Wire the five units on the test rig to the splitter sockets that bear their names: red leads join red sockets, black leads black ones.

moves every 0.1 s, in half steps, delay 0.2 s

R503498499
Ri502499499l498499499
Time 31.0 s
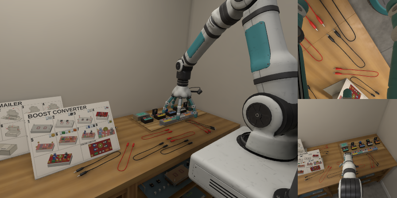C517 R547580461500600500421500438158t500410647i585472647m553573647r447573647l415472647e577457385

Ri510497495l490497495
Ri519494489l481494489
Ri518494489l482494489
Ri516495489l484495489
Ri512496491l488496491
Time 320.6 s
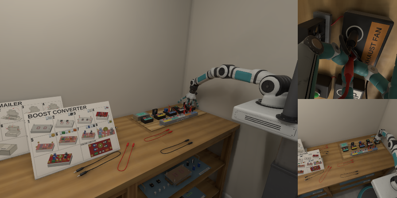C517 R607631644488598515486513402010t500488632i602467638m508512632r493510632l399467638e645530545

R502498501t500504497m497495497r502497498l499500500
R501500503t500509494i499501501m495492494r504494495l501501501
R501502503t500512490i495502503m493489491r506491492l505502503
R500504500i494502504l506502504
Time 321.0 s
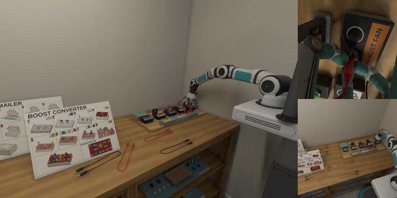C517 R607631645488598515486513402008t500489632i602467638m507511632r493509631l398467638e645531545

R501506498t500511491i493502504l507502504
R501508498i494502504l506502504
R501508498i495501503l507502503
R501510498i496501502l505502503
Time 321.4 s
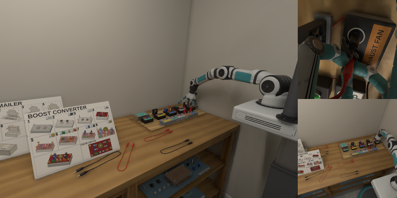C517 R607632645488598515486514402006t500490631i595469642m506511631r494508630l404469642e645533545

hold
R503508499
R503504499
Ri499501500l501500500
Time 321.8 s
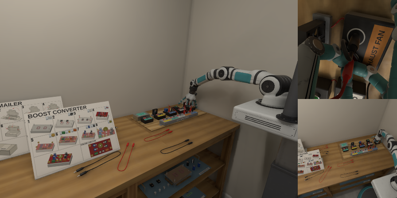C517 R607633645488598515486513402006t500490631i591470645m506511631r493508630l410471645e644534546

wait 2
R503502499
hold
R503500499t500506495i506498497m497493496r504497497l494498497
Rt500498499i516494491m501499500r499503501l484495491
Rt500492501i518494489m504503501r496507502l483494489
Rt500492502i515495489m505504502r495508503l482494487
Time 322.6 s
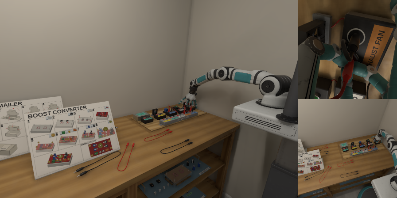C517 R607633645488598515486513402006t500490631i590471644m506511631r493508630l410471645e644534546

Rt500493502i509497492m505504502
R502496497t500497501i507498494m504504503r498503501
R505478496m504504503
R506462495t500501500
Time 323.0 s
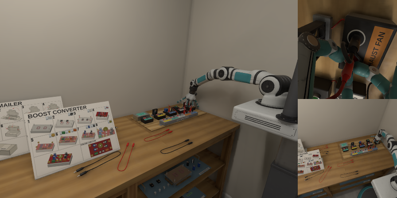C517 R607633645488598515486513402019t500482633i608465633m509513631r489514632l390464631e645534546

R505456496m501501501
R502466497m499499499
R501480498r501500500
hold
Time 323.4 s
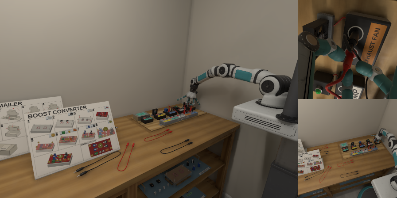C517 R608627645488598515486514402023t500481633i613463629m512517634r489515632l387463630e645528545

hold
hold
R499498497
R497500498t500502500m499499500r500498500
Rt500505500m497496500r502496500
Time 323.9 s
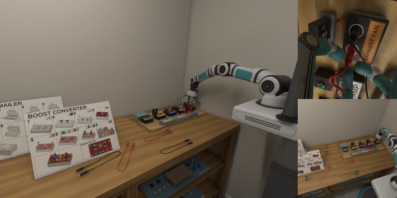C517 R608625645488598515486513402022t500482633i613463629m511516633r489515632l387463630e645526545

Rt500505500
Rt500505500m497496500r503496500
Rt500505500m497496500r503496500
Rt500505500m497496500r503496500
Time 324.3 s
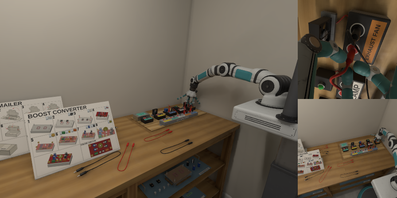C517 R607626645488598515486513402015t500486633i613463629m509513633r491513633l387463630e645527545

Rt500505500m497496500r503496500
Rt500500499m500500499r503496500
Rr504495500
Rt500505496i499500501m497496496r502497497
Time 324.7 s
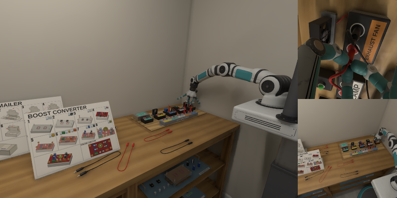C517 R607625645488598515486514402007t500490634i613463629m508511634r493509633l387463630e645527545

Rt500511493i497501503m494492494r504495494l503501502
Rt500513491i493502506m493490492r505493491l506502506
Ri493502506m492489492
R504502498t500513489i493502506m492488490r507492491l506502505
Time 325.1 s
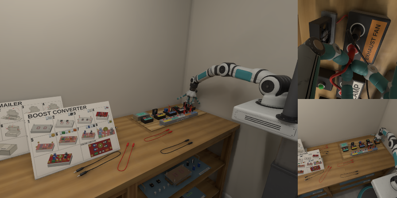C517 R607625645488598515486514402006t500490633i612464630m508511633r494507634l388464630e645527545

R506504499t500514488i494502505m491487489r507492492l506502505
R504510498t500515487i494502505m490487488r507491491l506502505
R502516497l506502504
R502522497
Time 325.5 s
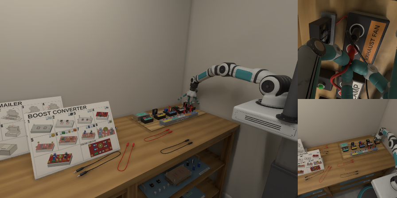C517 R608625645488598515486514402005t500491634i605466636m508511634r495506632l395466636e645527545

R501528496
R502534494l504501502
R502540494l505502503
R502540494l506502503
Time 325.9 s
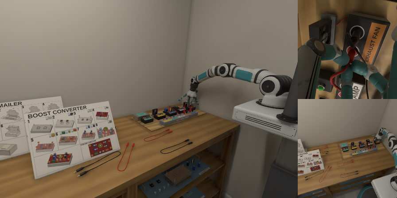C517 R608626645488598516486514402005t500490634i600467640m508511633r494506631l401468640e645528545

hold
R502538494497500501500t500515488m491487490l504501502
Rl504501502
hold
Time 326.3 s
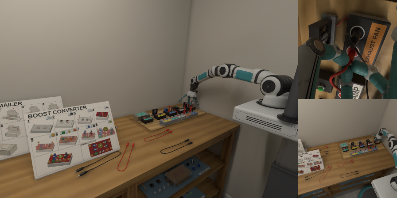C517 R608626645488598517486515402005t500490633i600467640m508511633r494506630l407470643e645529545

hold
R501530491
R499524487
R499524487
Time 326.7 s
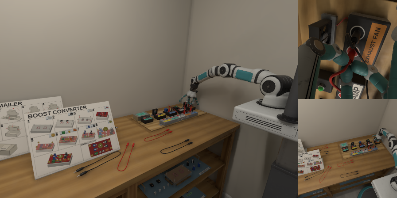C517 R608626645488598517486515402005t500490633i600467640m508511633r494506630l411471645e645529545

hold
R500520493
hold
R502524494
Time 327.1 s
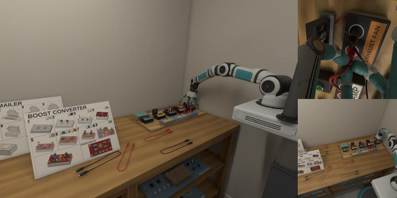C517 R607627645488598516486515402005t500490633i600467640m508511633r494506631l411471645e645527545

R503526492
R503528492
R503530492
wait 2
R500516493
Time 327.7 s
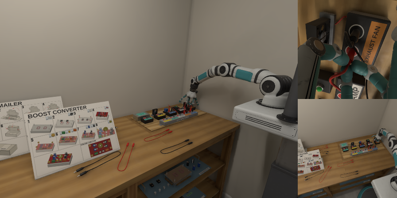C517 R607627645488598517486515402006t500490633i600467640m508511633r494506631l411471645e645527545

R502504494r507492492
R502500494t500509492i503499498m494491492r504496495l494498497
R503498495t500498497i508497493m499499496r499504499l487496492
R503494495t500490499m503504498r495509501l478493485
R502488497t500498500m499499499r499503502
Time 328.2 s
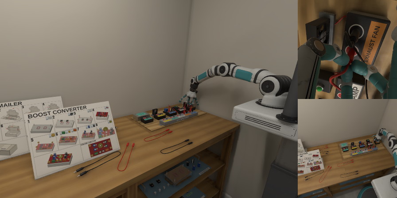C517 R607627645488598516486514402005t500490633i601467640m508511634r494506631l410471645e645527545

R501482498t500496501i505499496m501502501r498504502l487496490
R502478497t500496501m502503501r497504501
R501468496t500492500m505507500r495507500
R499456497t500490500i504499497m507509500r494509500
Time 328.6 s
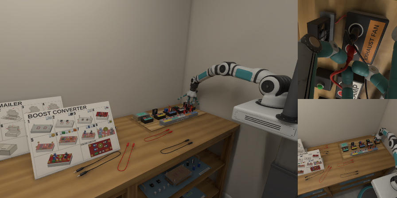C517 R608625645488598515486514402013t500486632i604466637m508512632r492511632l389464631e645525545

R501448498t500489500i504498497m507510500r493509500
R501450498t500489502m507510502r493510502
R502462497i504498496
R502476497t500496501
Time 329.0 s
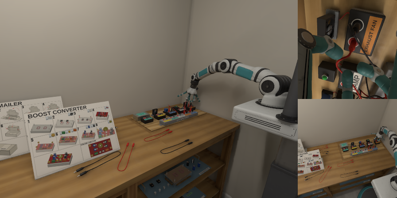C517 R608617644488598516486514402033t500475632i608465633m514520632r486520632l387463629e645519544

R501488498
Ri503499497
Ri503499497
hold
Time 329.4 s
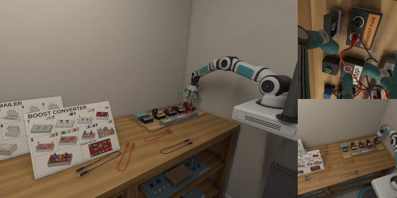C517 R608611644488598515486514402049t500467634i610464632m519527634r481527634l387463629e646516543

R501498496t500502499m499499499r501499499
R498498482500498500500t500505499m497496499r503496499
R493498461501496498500t500508499m495493499r505493499
R484498431499492497500t500510499i502500498m494491499r506491499
R476498404498488496500t500507500m497495500r503495500
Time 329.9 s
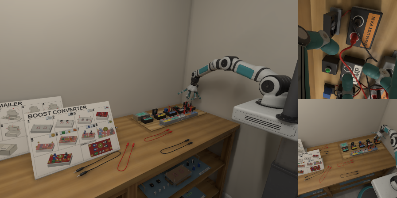C517 R607611643488598515487514402047t500469633i611464631m518526633r482526633l387463629e646514542

R473498387498486496500t500506500m497495500r503495500
R472498382499484494500t500501499m499499499r501499499
R473500380498484496500t500505497i501500499m497495497r503495497l502501502
R472502382496484495500t500502500i503499497m498498500r502498500l501500500
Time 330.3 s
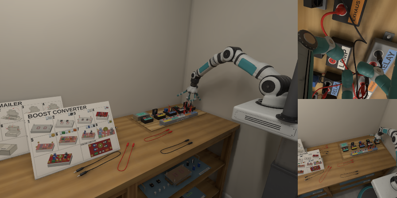C517 R603611625489598514495514401029t500479633i610464632m513518633r487518633l387463629e643498534

R472502382496484495500t500503498i502499498m498497498r502497498l501500501
R472502382496486495500t500499502i503499497m500501501r500501501l499500499
R473506383498486496500i504499496m500500501r500500501
R473512383498486496500
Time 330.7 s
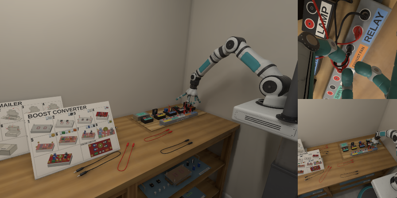C517 R597612600491599512507513401021t500482631i610465632m511515632r489515632l388464630e639484523

R472518384497484498500l499499498
R472522384495484497500i502499497l497499497
R474524386495486497500
R474526386498486496500l498499498
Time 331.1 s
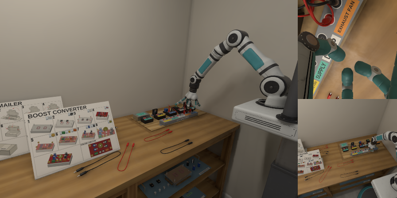C517 R590615574493599510518511402022t500481633i610465632m511515633r489515633l390464631e635477513

R474524386498484496500i502499498l497499497
R474524386497484498500i502499498
R474524386497486498500
R474524386497486498500
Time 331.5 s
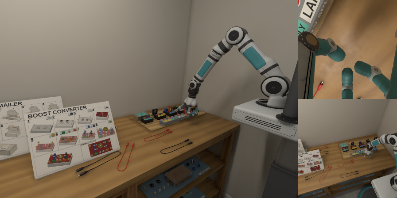C517 R584620549495600508529509405022t500481633i608465633m511515633r489515633l389464631e629474504

R474524386497484498500
R474524386495484497500
R474524386495486497500
R475524387496486499500
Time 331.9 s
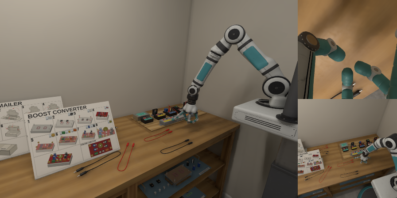C517 R578626525497600506540506409022t500481633i608465634m511515633r489515633l388464630e622474494

R476526392496486499500
R479524403497488498500
R485520429497490498500
R490514457497494501500
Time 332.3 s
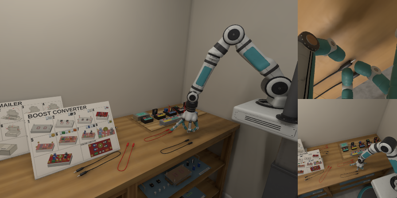C517 R573631500498600503550503413022t500481633i608465634m511515633r489515633l388464630e614476484

R498508482
hold
hold
hold
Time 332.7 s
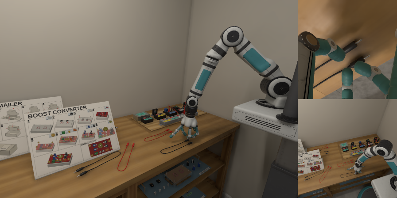C517 R570635490499600502554502416022t500481633i608465634m511515633r489515633l388464630e610479478

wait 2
R502498501
hold
R503498502
hold
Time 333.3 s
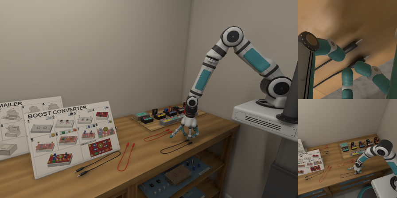C517 R570635490499600501554502416022t500481633i608465634m511515633r489515633l388464630e610479479

hold
hold
R503516502
R507532504
R507538504
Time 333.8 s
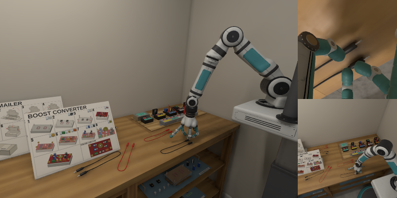C517 R570635490499600501554502416022t500481633i608465634m511515633r489515633l388464630e610479479

R505532503
R503522502
R504512501
hold
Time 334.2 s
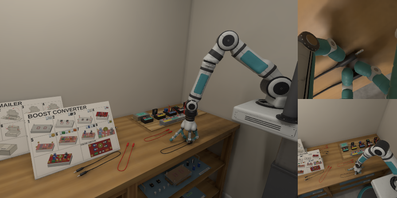C517 R571643491499600501554501416022t500481633i608465634m511515633r489515633l388464630e605484481

hold
R503500499i501500499
Rt500502500i505499495m499499500r501499500l499500499
Rt500505500m497496500r503497500
hold
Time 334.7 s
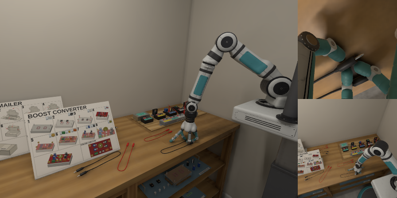C517 R571644491499600501554501416021t500481633i608465634m511515632r489515632l388464630e604485481

Rt500505500m497496500r503497500
Rt500505500m497496500r503496500
Rt500501500m499500500r500500501
Rt500501498i503499497m499499498r501499498l500500499
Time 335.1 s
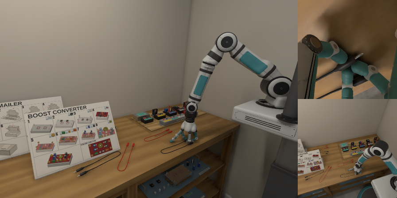C517 R571644491499600501554502416012t500486633i608465633m508511632r491512632l389464631e604485481

Ri501499499l501500501
Ri499500500m500499499l502500502
Rr500499500l502500501
hold
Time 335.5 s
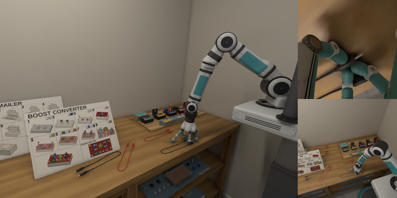C517 R571644491499600501554501416011t500486632i608465633m508511632r492512632l391465633e604486481

Ri499500500l502501502
Rl505502504
hold
R501496498l503501502
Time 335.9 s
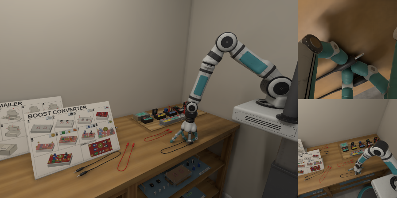C517 R571644491499600502554502416012t500486632i606466635m508511632r492512632l392465633e604485481

R503490499l503501502
R503472502r501499499l504501503
R503452507500504500500
R504432527500512500500
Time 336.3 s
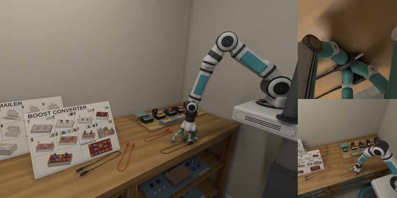C517 R571643491499600502554502416012t500486632i603466637m508511632r492512632l395466636e605485481

R505424549503522499500
R507432579503534499500
R508450602506544499500
R509468615506550499500
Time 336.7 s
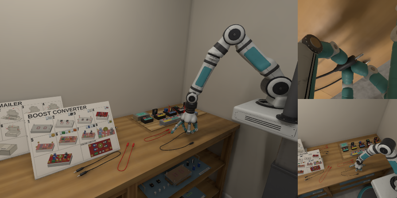C517 R571629499499600503543503410012t500486632i602467638m508511632r492512632l398467638e613476482

R510480618507554500500
R510484620507554500500
R510486620507554500500
R510486620509554501500
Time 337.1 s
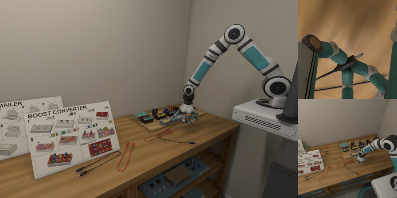C517 R573623524501600506507506400012t500486632i602467638m508511632r492512632l398467638e620474491

R510486620509552501500
R510490618508550503500
R508498609509548504500
R509522583508538503500
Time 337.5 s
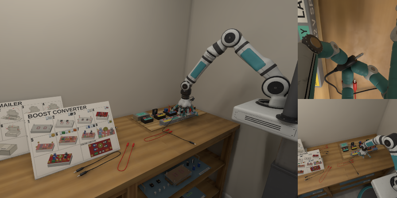C517 R574620550504599510468511406012t500486632i602467638m508511632r492512632l398467638e622478501

R506546555506524502500
R504552527503512502500
R503544507502504501500
R503534499t500501500i504499497m500498499r500498499
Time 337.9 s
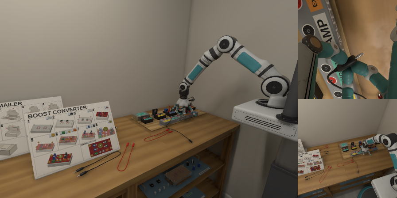C517 R575627566505599513446514417012t500486632i602467638m508511632r492512632l398467638e621486511

R502528497
R501522498
R502518497
R502514497
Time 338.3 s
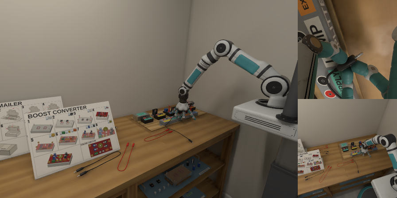C517 R575634566505599513445514418012t500486633i604466637m508511632r492511632l398467638e618492514

R505518496
R506522495t500502499m499499499r498501502
R505522496
R502506497
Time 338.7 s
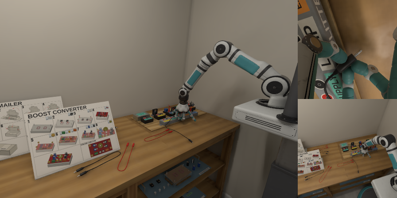C517 R575637566504599513445513417011t500486633i605466637m509510632r494510630l398467638e618493514

R505494496
R506466495
R506442492
R493422493500506500500
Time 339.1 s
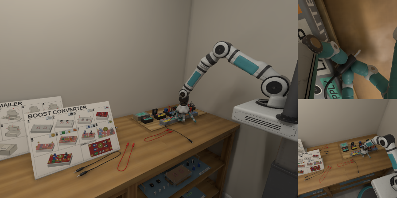C517 R576638565505599514445514418012t500486633i605466636m508511632r492512632l398467638e617494514

R472418498502512501500
R438434502502524501500
R411460503502534501500
R394486503502542501500
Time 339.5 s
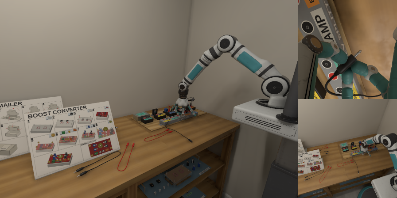C517 R572622564505599514440514421012t500486633i605466636m508511632r491512632l398467638e620485509

R387504506502544504500
R386516505504544505500
R390522505505542503500
R407532502505536503500t500502499r500498499
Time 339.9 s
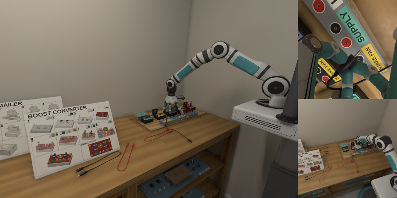C517 R548620565508599514419514444012t500486633i605466636m508511632r491512632l398467638e611495508

R428540502505528503500
R459540504502518504500
R483534500
R498528499
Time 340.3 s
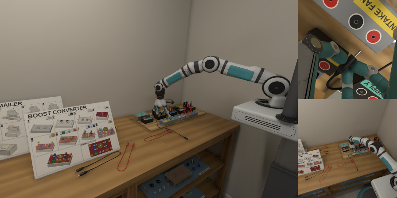C517 R530628565511598514407515466012t500486633i605466636m508511632r491511632l398467638e600516508

R502522497502500501500
R506512492502500501500
R507500486
R510490482
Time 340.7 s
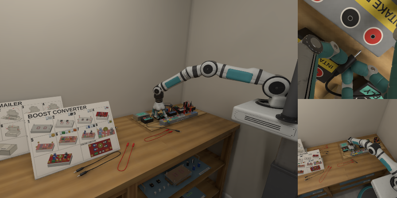C517 R528634565510598514406514468012t500486633i605466636m508511632r491511632l398467638e599523508

R510488482
R510488482r501499499
R510490485
R506482492
